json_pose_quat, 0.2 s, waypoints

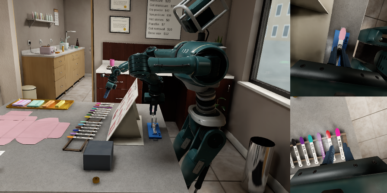R 578 -434 77, 35 -3 -94, -9 -100 0, 28. L 255 -24 108, 0 -27 -96, -100 0 0, 12. Base. Camera 375 1177 547, -6 -96 -28, -100 4 5
{"right": {"position": [0.578, -0.434, 0.077], "rotation": [0.009, 0.983, -0.045, 0.179], "gripper": 0.028}, "left": {"position": [0.255, -0.024, 0.108], "rotation": [0.096, 0.699, -0.702, 0.094], "gripper": 0.012}, "base": [0.000, 0.000, 0.000]}

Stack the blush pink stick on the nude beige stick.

{"left": {"position": [0.252, -0.019, 0.107], "rotation": [0.096, 0.700, -0.701, 0.094], "gripper": 0.000}}
